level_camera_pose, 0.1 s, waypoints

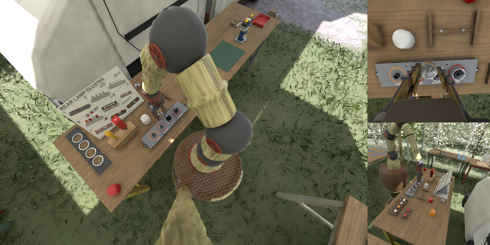R -158 801 400, 1 100 1, 64 -1 77, 47. Base. Camera 895, 0 92 39, 100 0 0
R461700350501600501564499577047 B500500500

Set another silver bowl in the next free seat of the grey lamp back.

R461703336500600499563500578045 B501500500
